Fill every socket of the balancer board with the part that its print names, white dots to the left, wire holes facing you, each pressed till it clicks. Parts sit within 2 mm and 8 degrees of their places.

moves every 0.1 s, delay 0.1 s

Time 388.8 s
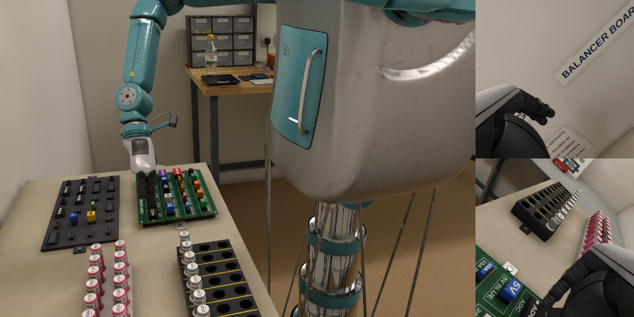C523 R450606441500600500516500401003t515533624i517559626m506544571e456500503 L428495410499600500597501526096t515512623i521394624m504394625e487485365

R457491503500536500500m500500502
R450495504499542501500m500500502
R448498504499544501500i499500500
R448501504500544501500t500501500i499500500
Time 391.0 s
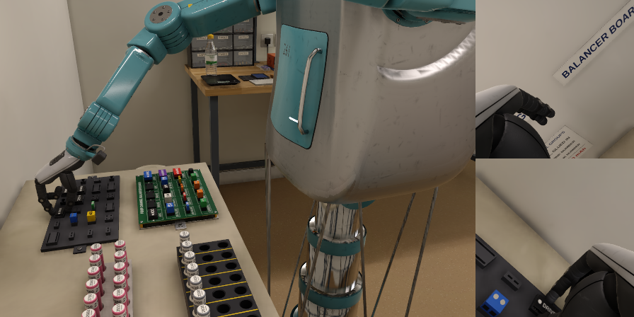C523 R400616444498600499403498475007t514531625i516562626m506544574e460522496 L428495410499600500597501526096t515512623i521394624m504394625e487485365

Rt501506498i501494498
R500502500t501508497i501491497m500500498
Rm500500497
Ri501491498
Rt501508498m500500497
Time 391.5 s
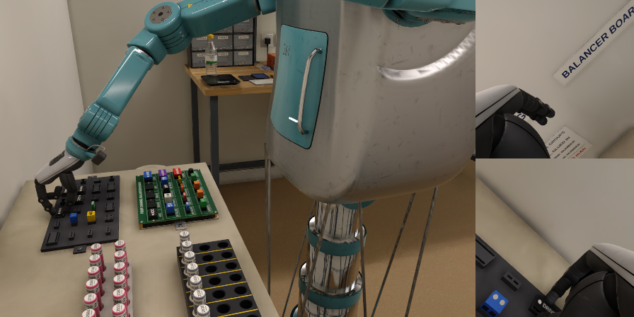C523 R399616444498600499403498475005t515532624i516560626m506544572e460522495 L428495410499600500597501526096t515512623i521394624m504394625e487485365

Rm500500497
Rm500500497
hold
hold
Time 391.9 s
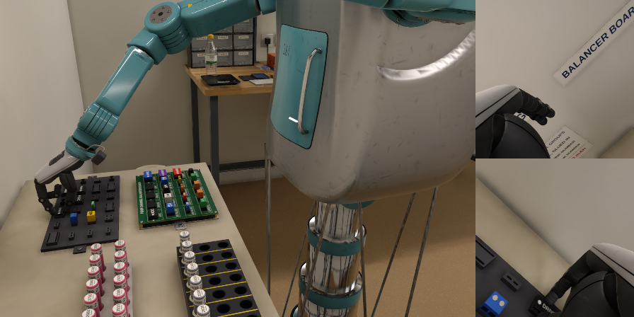C523 R399615444498600499403498475004t515532624i516559626m506544568e460522495 L428495410499600500597501526096t515512623i521394624m504394625e487485365

hold
R501501500
R501499500
R500497500
R500494500
R500489500t501509498i501490497m500500498
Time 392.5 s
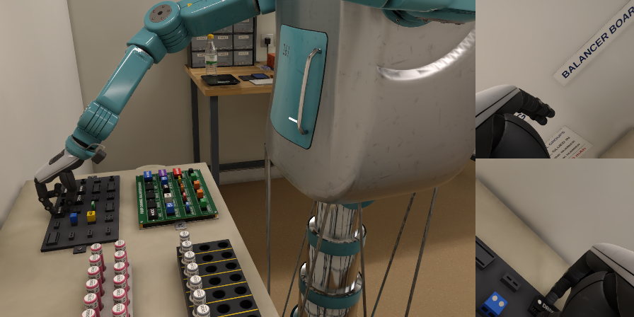C523 R400615444498600499403498475004t515533624i516559626m506544568e459522496 L428495410499600500597501526096t515512623i521394624m504394625e487485365

R501484500t501510497i501489496m500500497
R506483501t501512497
R514485503500501500500i502489496m500500497e498485515
R527487504e500487521
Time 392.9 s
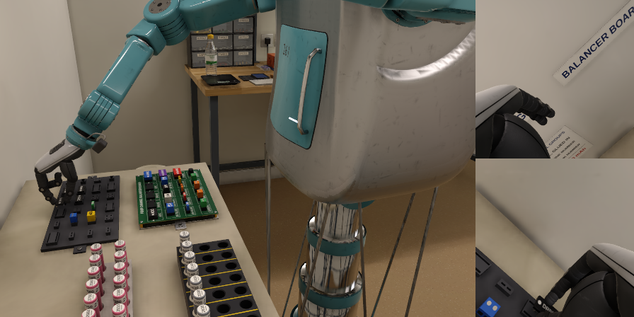C523 R402608445498600499403497475004t515533624i516559626m507544566e459518500 L428495410499600500597501526096t515512623i521394624m504394625e487485365

R540489506e503491527
R548491507e506496528
R550494507499501501500t501511497m500501499e507500525
R551499507e507504520
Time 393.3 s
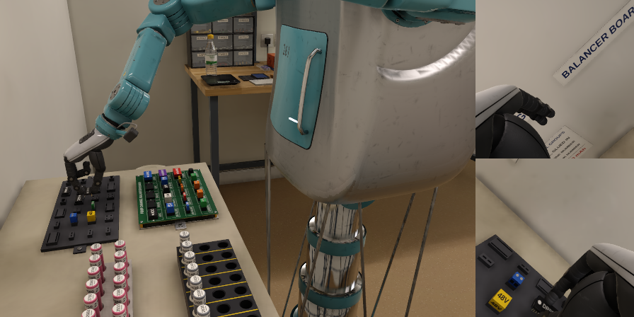C523 R422603448496600499403496476004t514533624i516559626m507544564e460514513 L428495410499600500597501526096t515512623i521394624m504394625e487485365

R552502507500500500500e507506516
R550503506500500500500e508510512
R547506506e508513509
R538510505500500500500e506514504
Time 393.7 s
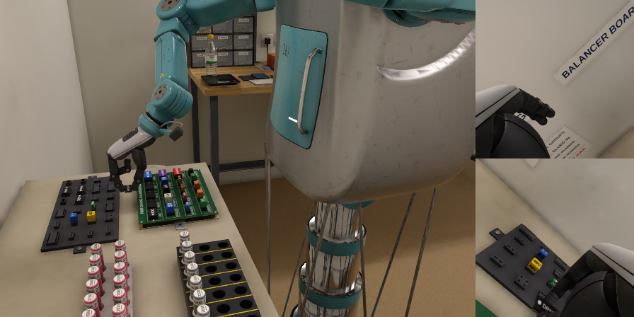C523 R441604450495600498403495476004t514533624i516559626m507545563e463516518 L428495410499600500597501526096t515512623i521394624m504394625e487485365

R526513504e504514500
R513514502500500500500e503511498
R505513500
R501510500
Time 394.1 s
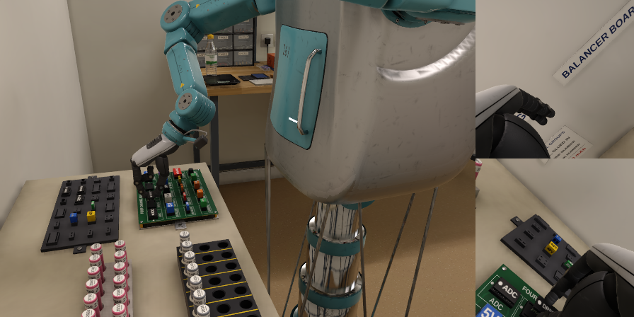C523 R450609452495600498403495477004t514533624i516559626m507545563e465522519 L428495410499600500597501526096t515512623i521394624m504394625e487485365

R500507500
R499504500
hold
R500500500
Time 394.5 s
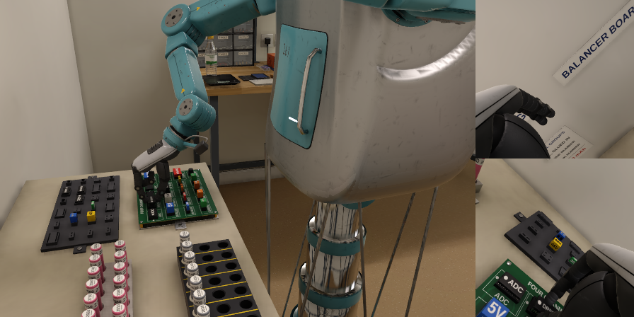C523 R450612452495600498403495477004t514533624i516559626m507545563e466524518 L428495410499600500597501526096t515512623i521394624m504394625e487485365

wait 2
R499500500500501500500
R499500499500502500500
R500502499
R500503500
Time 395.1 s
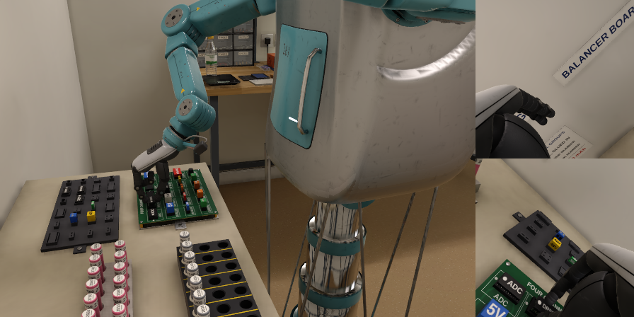C523 R450612452495600498403495478004t514533624i516559626m507545563e466524518 L428495410499600500597501526096t515512623i521394624m504394625e487485365

R500504500
R501504500
R501503500
hold
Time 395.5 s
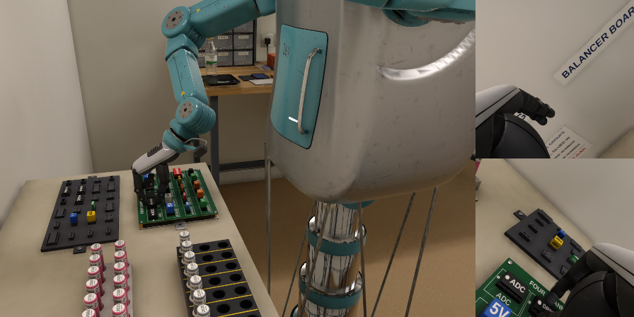C523 R450613451495600498403495478004t514533624i516559626m507545563e466525517 L428495410499600500597501526096t515512623i521394624m504394625e487485365

hold
R500501500t501507498i501493498
R500500500t500501500i500499500
Rt500499500i500501500
R500500500t500498500i500501500
Rt500498500i500502500
R500499500t500497500i499502500
R500494500t500496500i499504500
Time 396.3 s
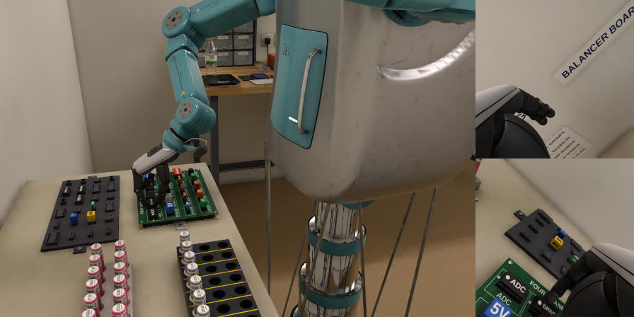C523 R450613451495600498403495478008t514530625i516561626m507545563e466525517 L428495410499600500597501526096t515512623i521394624m504394625e487485365

R500489500
R500492500t501499500m500499503
Rt501501500
Rm500499507
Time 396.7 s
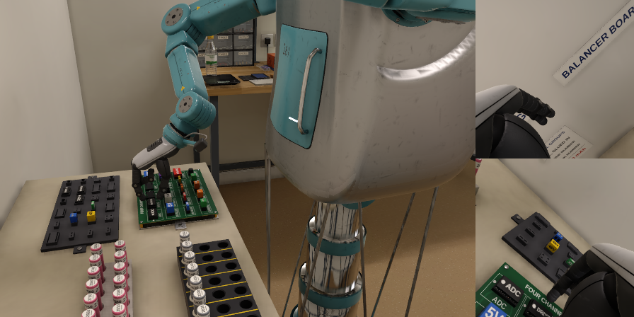C523 R450610451495600498403495478012t514527625i515565626m507545564e466524518 L428495410499600500597501526096t515512623i521394624m504394625e487485365

R500500500m500500505
Rt501504500i501495500m500500508
R500500500500499499500t501506500i501493500
R499501500501498497500i501492500
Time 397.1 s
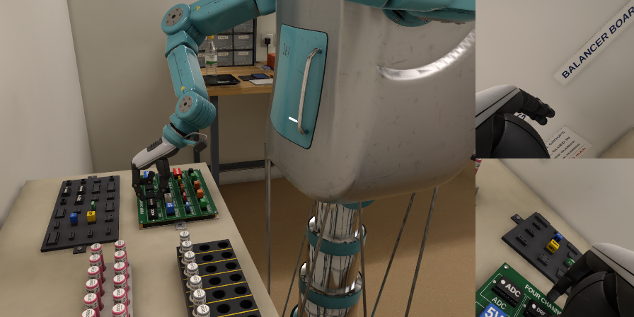C523 R450610451495600498403495478009t515530625i515563626m507544572e466524518 L428495410499600500597501526096t515512623i521394624m504394625e487485365

R499501501501498497500t500505500i501492500
R500500501501498497500t500505500i501493500e497493499
R500501501t500505500i501493499
Rt500505500
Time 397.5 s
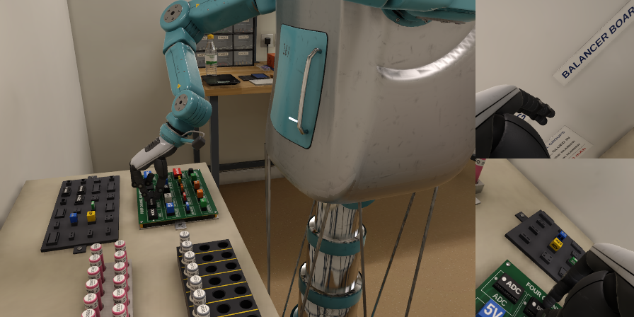C523 R450610452500600499403499475000t515536625i516555626m507544574e465522518 L428495410499600500597501526096t515512623i521394624m504394625e487485365

R501504500t500506500
R501506500t500502499i500498499
R501508500t500507498i501494498m500500499
R502511501t500509496i501492497m500500497
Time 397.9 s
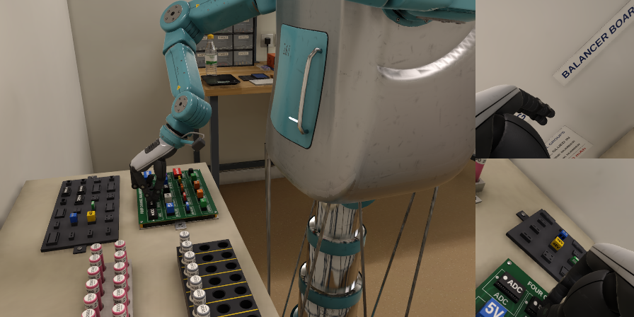C523 R450611452499600499403499475000t515538625i517550625m507544574e465522518 L428495410499600500597501526096t515512623i521394624m504394625e487485365

R504513501t500508498i500497499
R504516502t500509498
R505516502t501511497i501495498m500500498
Rt500507498i500498499
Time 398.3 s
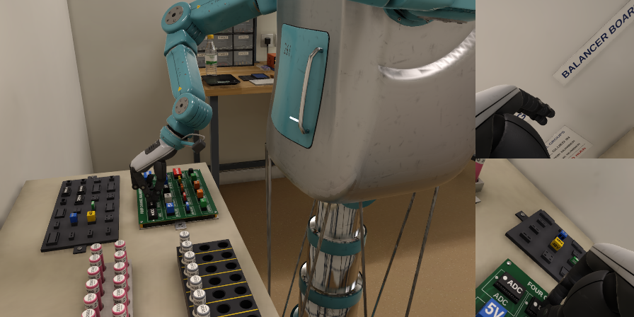C523 R450612452498600499403498475000t515538625i517549625m507544571e465523518 L428495410499600500597501526096t515512623i521394624m504394625e487485365

R503508501t500504499i500501500m500499500
R501500500t500505499i500499500m500499502
R501499500
Rt500504499i500499500
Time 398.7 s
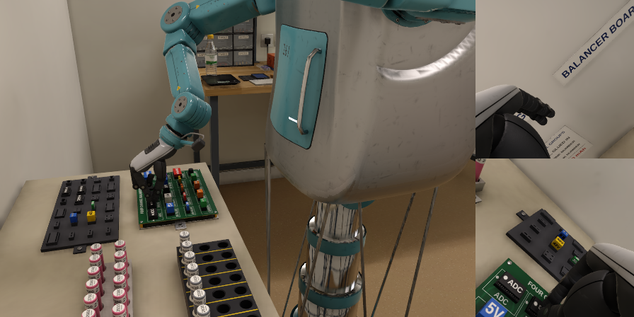C523 R450612452500600499403499475000t515539625i517550625m507543572e465523518 L427495410499600500597500526096t515512623i521394624m504394625e487485365

Rt502514495i502489496m500501499
Rt502517494i503485494m500500497
Rt501515495i502487495
Rt501511496i500490496m500500497
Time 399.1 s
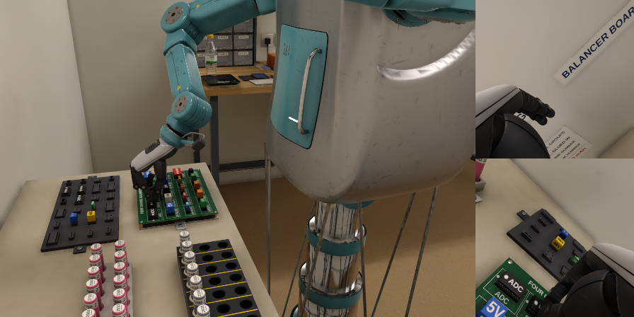C523 R450612452500600500403500475000t515541625i520550625m507543570e465523518 L428495410499600500597501526096t515512623i521394624m504394625e487485365

R500497500t501509497i498492497
R499491500t501502498i500500499m500500501e497492500
R496486501t501492500i499510501m500500505
R489485503t501489500i498514500m499500506
